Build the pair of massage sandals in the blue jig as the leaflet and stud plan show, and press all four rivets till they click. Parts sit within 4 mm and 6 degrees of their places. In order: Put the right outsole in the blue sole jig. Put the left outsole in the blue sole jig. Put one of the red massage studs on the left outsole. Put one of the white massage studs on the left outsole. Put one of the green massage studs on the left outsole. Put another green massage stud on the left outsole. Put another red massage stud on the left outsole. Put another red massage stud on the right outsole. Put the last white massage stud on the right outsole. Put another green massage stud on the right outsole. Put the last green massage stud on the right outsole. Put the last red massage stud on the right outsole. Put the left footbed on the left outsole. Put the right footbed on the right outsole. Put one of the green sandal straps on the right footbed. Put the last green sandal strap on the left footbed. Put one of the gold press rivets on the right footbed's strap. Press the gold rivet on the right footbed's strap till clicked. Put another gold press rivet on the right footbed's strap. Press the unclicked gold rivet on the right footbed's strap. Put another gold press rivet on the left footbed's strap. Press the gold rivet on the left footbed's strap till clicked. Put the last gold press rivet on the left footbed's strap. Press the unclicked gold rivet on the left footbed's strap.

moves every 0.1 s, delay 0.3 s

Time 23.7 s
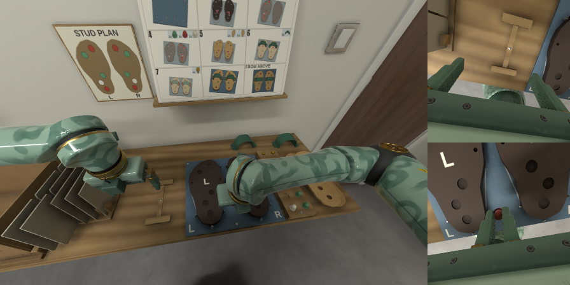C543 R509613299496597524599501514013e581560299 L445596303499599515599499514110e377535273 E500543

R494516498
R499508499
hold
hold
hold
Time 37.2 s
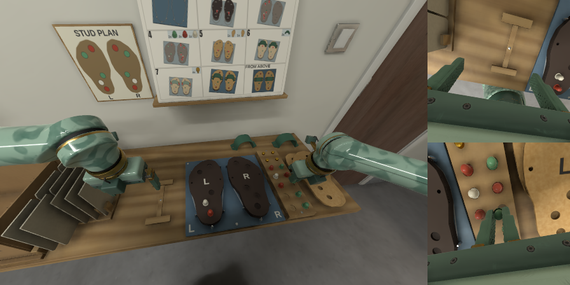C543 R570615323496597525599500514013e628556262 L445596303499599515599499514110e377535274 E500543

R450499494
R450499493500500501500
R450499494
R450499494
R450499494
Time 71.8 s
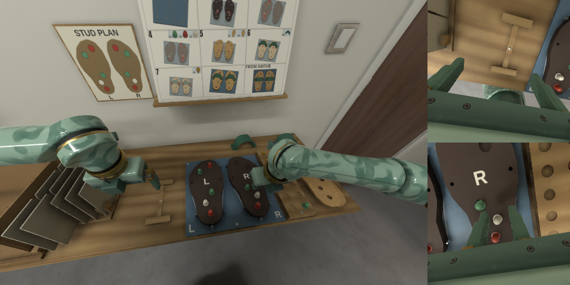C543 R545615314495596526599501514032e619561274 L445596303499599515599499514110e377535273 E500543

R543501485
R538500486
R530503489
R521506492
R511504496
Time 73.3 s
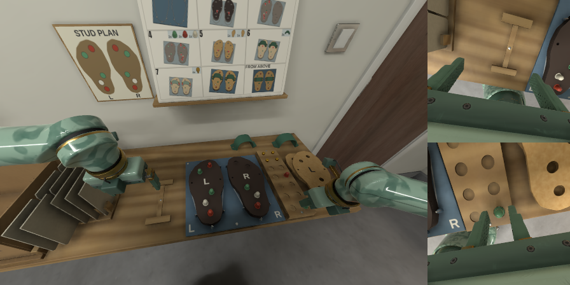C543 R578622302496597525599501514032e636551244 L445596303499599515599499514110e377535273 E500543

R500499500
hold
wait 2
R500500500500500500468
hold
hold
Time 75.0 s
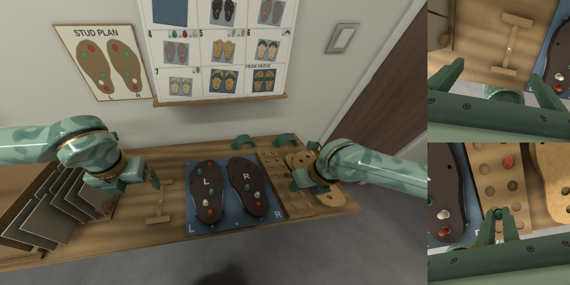C543 R564613316496597524599501514013e628555263 L445596303499599515599499514110e377535273 E500543

R462499537
R464501536
R467503533
R475508524
R486516513
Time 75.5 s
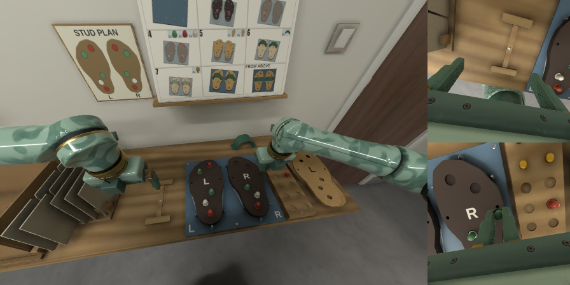C543 R543613337496597524599500514013e608560285 L445596303499599515599499514110e377535273 E500543

R495517505
hold
R501502499
hold
hold
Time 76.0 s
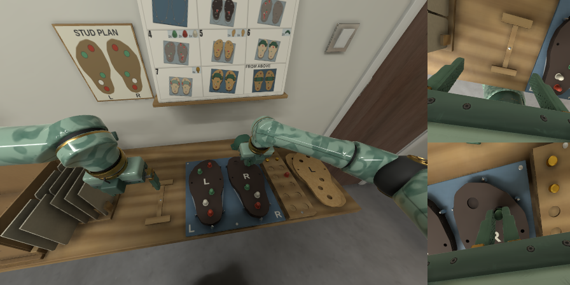C543 R536619344496597525599501514013e599563290 L445596303499599515599499514110e377535273 E500543

hold
R500503500
R500506500
R500507500
R500506500
hold
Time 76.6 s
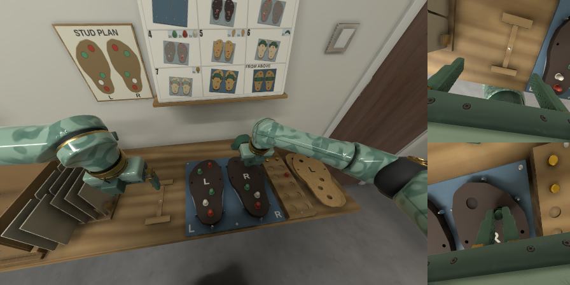C543 R536621344496597524599501514013e599564290 L445596303499599515599499514110e377535273 E500543

hold
hold
R500500499500500500519
hold
hold
hold
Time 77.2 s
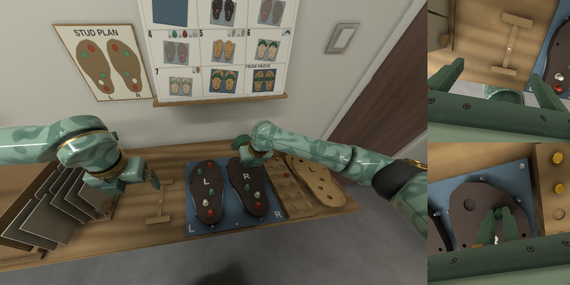C543 R536623344496597525599501514013e599565290 L445596303499599515599499514110e377535273 E500543

R504492499
R510479497
R521477493
R536488489
R546497487
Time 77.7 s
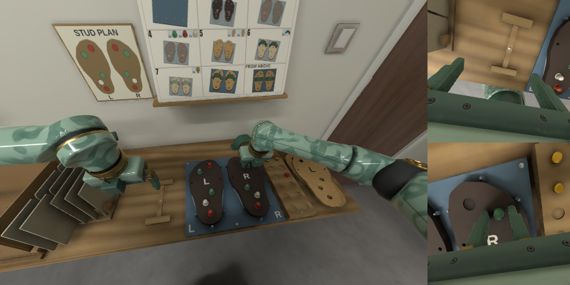C543 R537620343496597524599501514032e601563289 L445596303499599515599499514110e377535273 E500543

R548501486
R546501486
R542500487500501500500
R535503489
R526505493
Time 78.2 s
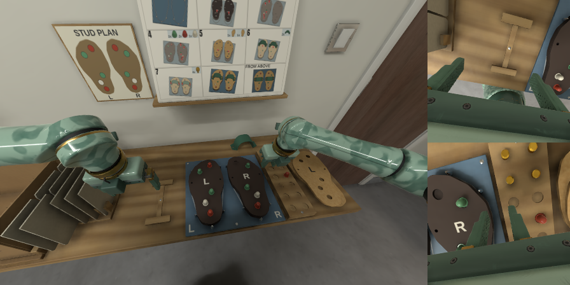C543 R559616338496597525599501514032e619560275 L445596303499599515599499514110e377535273 E500543

R516505496
R506502498
hold
hold
hold
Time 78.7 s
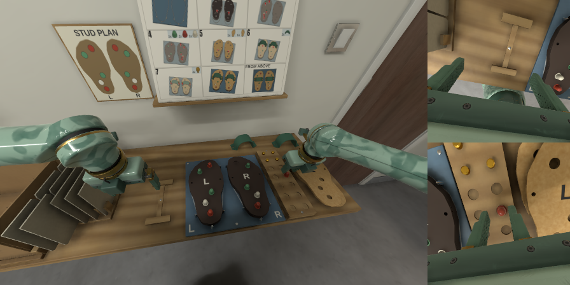C543 R574618333496597525599501514032e626558266 L445596303499599515599499514110e377535273 E500543

R500506500
R500512500
R500514500
R501512500500499500500
R501507499
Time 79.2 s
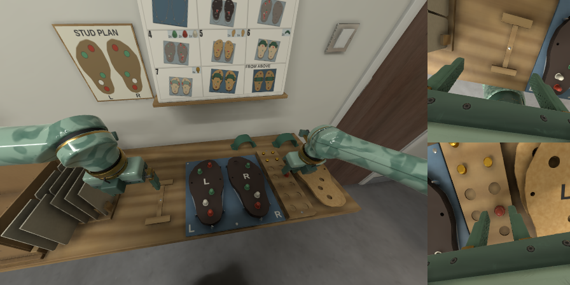C543 R574621333496597525599501514032e625560266 L445596303499599515599499514110e377535273 E500543

R500501499500500500500
hold
hold
R500499500500500500468
hold
hold
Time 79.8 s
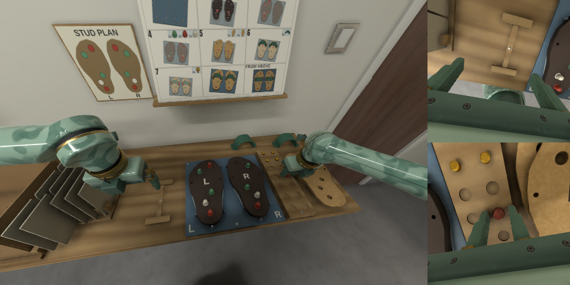C543 R574624333496597524599501514032e625561266 L445596303499599515599499514110e377535273 E500543

hold
R499497500
R498484500
R494472501
R480475505
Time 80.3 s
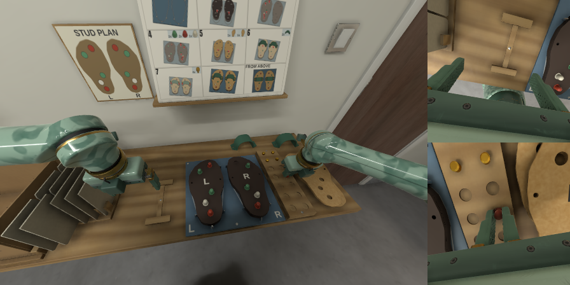C543 R574624333496597524599501514013e625561266 L445596303499599515599499514110e377535273 E500543

R464485510
R457494514
R455498515
R454499514
R453499513
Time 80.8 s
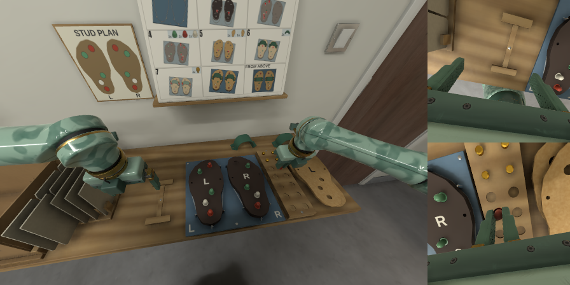C543 R560614338496597524599501514013e618559276 L445596303499599515599499514110e377535273 E500543

R454499513
R455499514
R459502512
R466506510
R479512506
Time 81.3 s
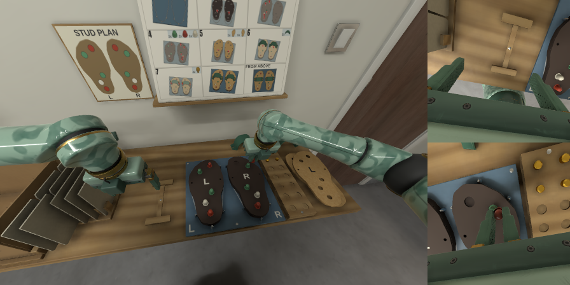C543 R534614346496597524599500514013e598561292 L445596303499599515599499514110e377535273 E500543

R491516503
R498511501
R500504499
hold
hold
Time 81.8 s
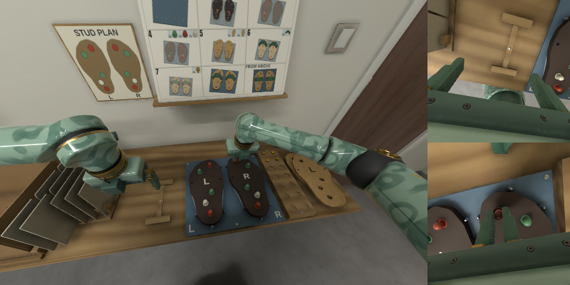C543 R524620349496597524599501514013e588564296 L445596303499599515599499514110e377535273 E500543

R501503500
R501506500
R500506499
R500505499
R500503499
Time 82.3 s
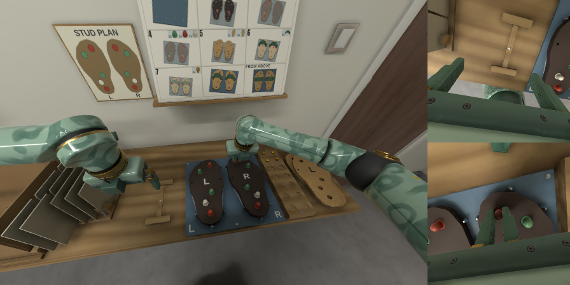C543 R524621349496597524599501514013e588565295 L445596303499599515599499514110e377535273 E500543

hold
hold
R500499500500500500540
R500499500500500500540
R500499500500500500540
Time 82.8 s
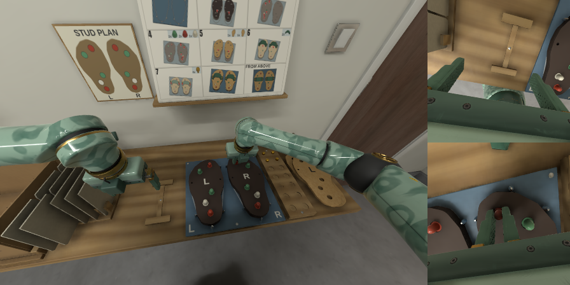C543 R524623348496597524599501514013e588566295 L445596303499599515599499514110e377535273 E500543

R500500499500500500540
R500500499500500500540
hold
R502497499
R506485497
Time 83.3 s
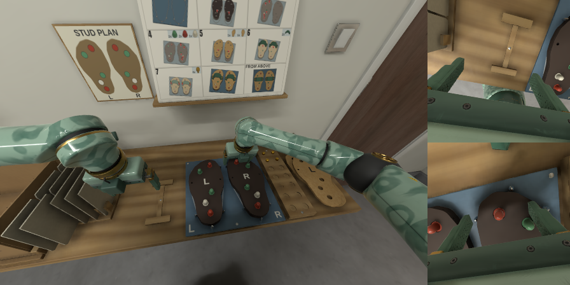C543 R524623348496597524599501514110e588566295 L445596303499599515599499514110e377535273 E500543

R513475495499501500500
R528482489497501500500
R542493484496502500500
R548499481495502500500
R548500480495502499500
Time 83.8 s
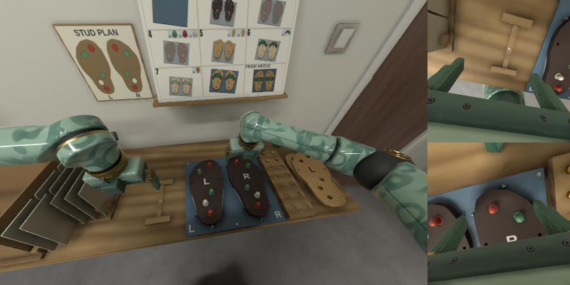C543 R531616346496597523599501513110e595562293 L445596303499599515599499514110e377535273 E500543

R548501480495502499500
R547501481495502500500
R548501481495502500500
R548500481495503499500
R548500481494503499500
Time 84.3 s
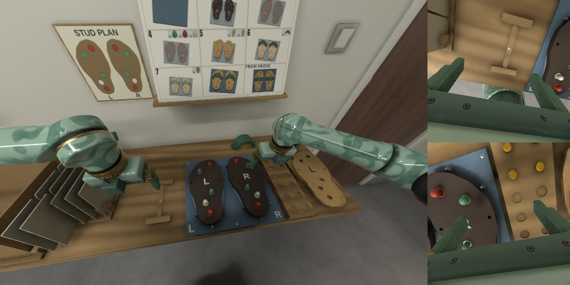C543 R557616336497599515600501509110e614559280 L445596303499599515599499514110e377535273 E500543

R548500481495502500500
R548500481495502500500
R547500481495502499500
R543500482496502499500
R538501484496502499500
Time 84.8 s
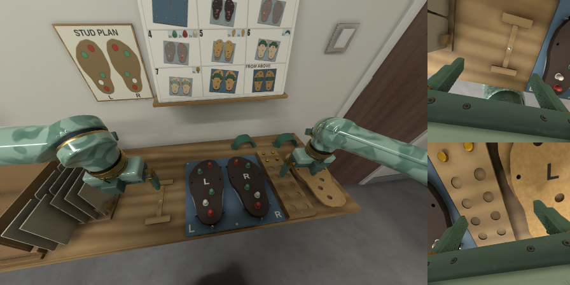C543 R584616326498600506600502505110e628555263 L445596303499599515599499514110e377535273 E500543

R529506489
R518510493498501500500
R508507496
R503502499
hold
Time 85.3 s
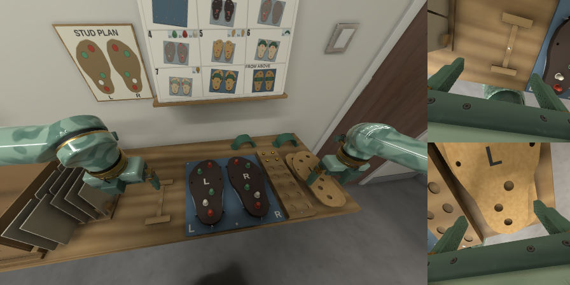C543 R602619318499600500600501502110e633552253 L445596303499599515599499514110e377535273 E500543

hold
R499508500
R499516500499500499500
R500516499e498502504
R500512500
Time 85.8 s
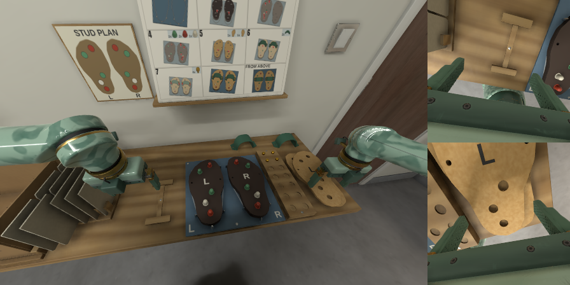C543 R603621318499600499600501502110e633553253 L445596303499599515599499514110e377535273 E500543

R500507500
hold
hold
R500500499500500500460
R500500499500500500460
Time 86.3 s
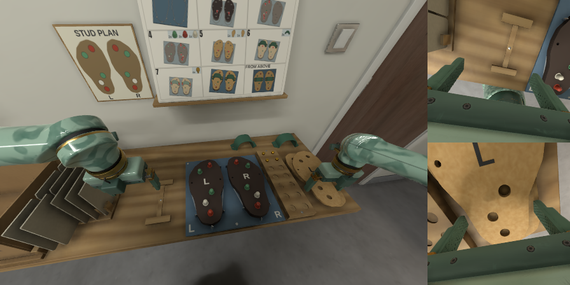C543 R603626318500600499600500502110e633554254 L445596303499599515599499514110e377535273 E500543

R499500499500500501460
R500500499500500501490
R500494500500500500490
R500484500500500500490
R500477500
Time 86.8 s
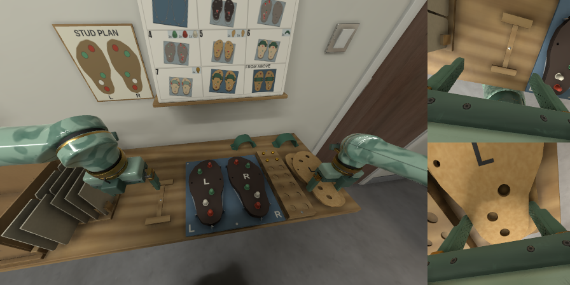C543 R603626318500600499600500502093e633554254 L445596303499599515599499514110e377535273 E500543

R500477499
R499484499
R500493500
hold
hold
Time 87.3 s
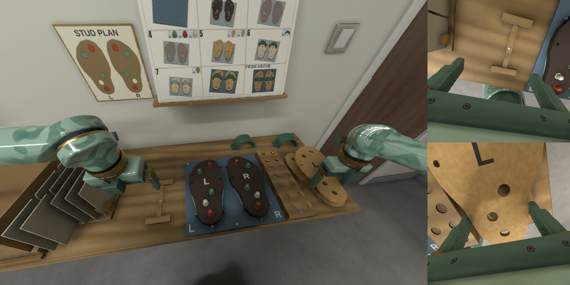C543 R603617318500600499600500502093e633551253 L445596303499599515599499514110e377535273 E500543

hold
R484493497500499500500
R467488495
R455491494500498500500
R448497493
R445500492500498501500
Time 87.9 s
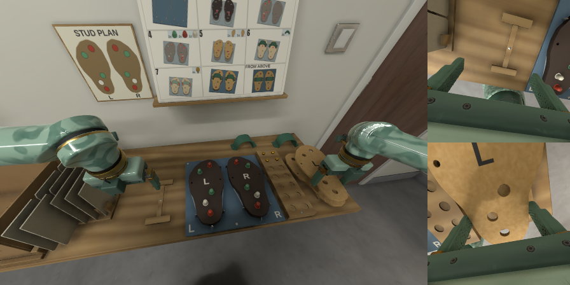C543 R598615318500600499600500502093e632551255 L445596303499599515599499514110e377535273 E500543

R446500492500498501500
R446499492500498500500
R445499493500498500500e476503533
R446499493500498501500
R445499492500498501500
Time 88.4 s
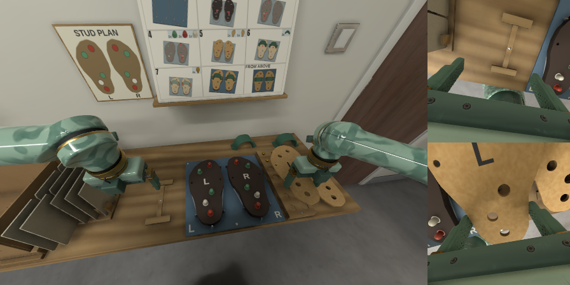C543 R569613314500600499600500505093e624555270 L445596303499599515599499514110e377535273 E500543

R446500492
R446500493500498501500
R446499493500498501500
R445499492501498501500
R445499492501498501500
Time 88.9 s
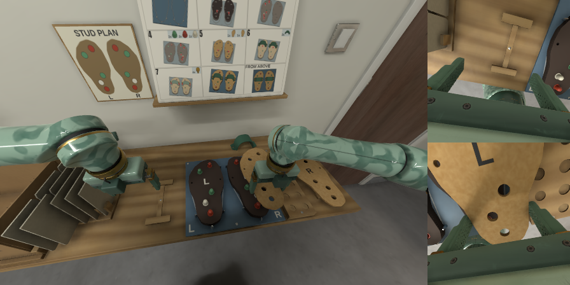C543 R538613310500600499600500509093e606556288 L445596303499599515599499514110e377535273 E500543

R446499493
R449499494500498501500
R454501494
R467508495501499501500
R480513497
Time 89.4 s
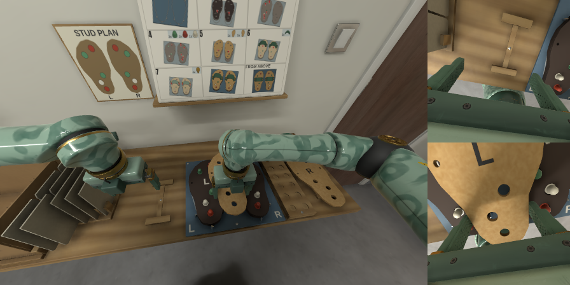C543 R508613305500600499599501512093e579556301 L445596303499599515599499514110e377535273 E500543

R491509498
hold
R500500500
hold
R500501500
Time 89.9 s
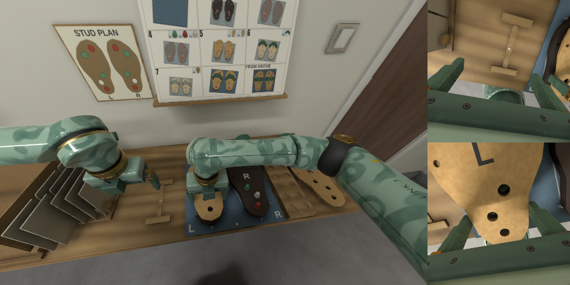C543 R495617303499600499599501514093e569559302 L445596303499599515599499514110e377535273 E500543

R501504500500500499500
R501508500
R501509500500500499500
R501508500
R500508499
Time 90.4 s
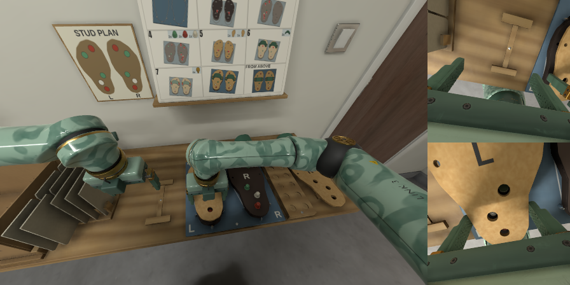C543 R495619304500600499599501514093e569561301 L445596303499599515599499514110e377535273 E500543

R500507499
R500504500
hold
hold
R500500499500500500517
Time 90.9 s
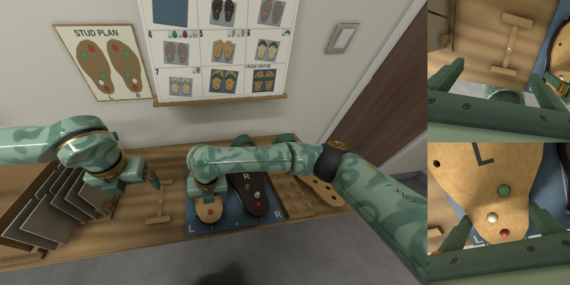C543 R495623304500600499599500514093e568563301 L445596303499599515599499514110e377535273 E500543

hold
hold
hold
R501497500
R508485501
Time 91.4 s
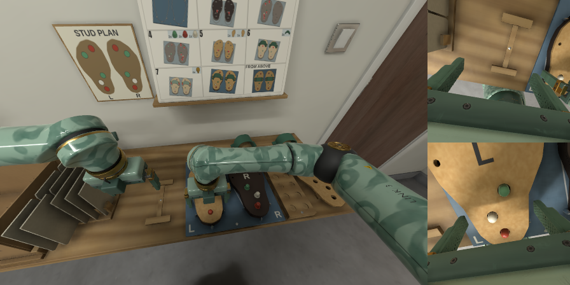C543 R495623304500600499599500514110e568563301 L445596303499599515599499514110e377535273 E500543

R517474502e518485502
R533481504500499500500
R547494506500498500500
R554499507499498500500
R555500507499498500500
R555500506500498499500
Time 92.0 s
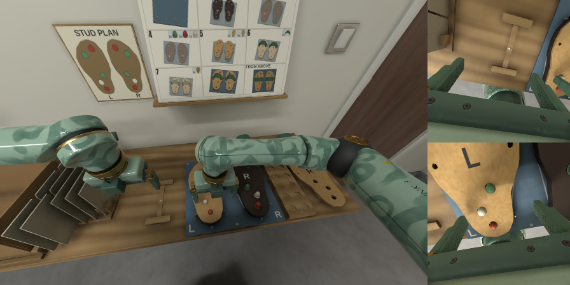C543 R506616305500600499599500515110e582559299 L445596303499599515599499514110e377535273 E500543

R555500506500498499500
R555500507
R554501507500499500500
R553500506500498499500
R553500506500498499500
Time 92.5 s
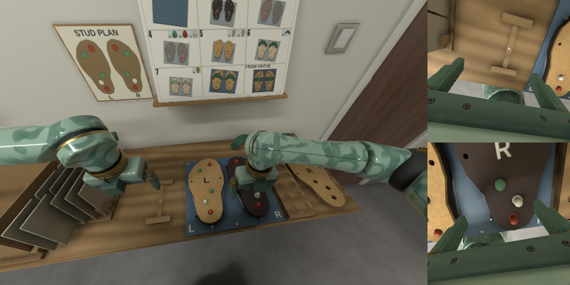C543 R536616309499600499598501519110e608558286 L445596303499599515599499514110e377535273 E500543

R554500507500498500500
R554500507
R554500507500499499500
R553500506500498499500
R553499507
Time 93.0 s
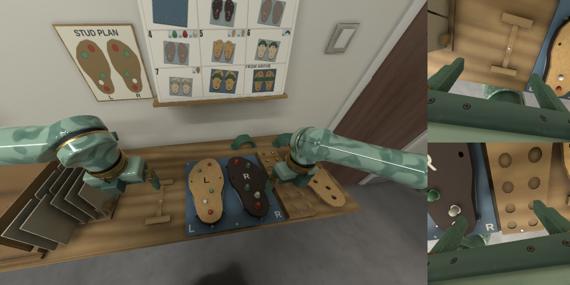C543 R566616314499600499598501522110e625555268 L445596303499599515599499514110e377535273 E500543

R552499507500498500500
R551500506
R545503505500499499500
R530510504
R517515503
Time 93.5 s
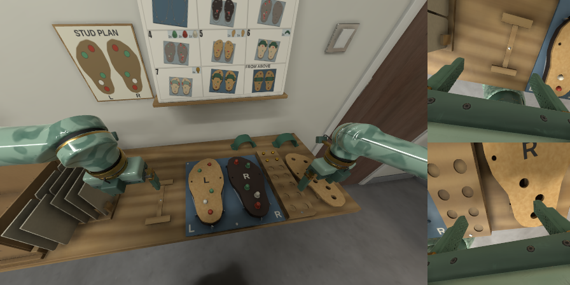C543 R596616318499600498597501525110e633552254 L445596303499599515599499514110e377535273 E500543

R507511501
hold
hold
hold
R500508499
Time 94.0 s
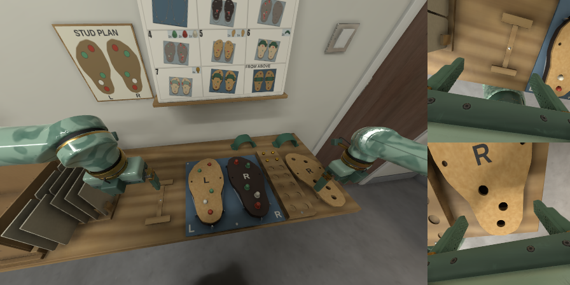C543 R608622319500600498597500526110e633553253 L445596303499599515599499514110e377535273 E500543

R499515499501500500500
R499515499
R499512499
R499507500
hold
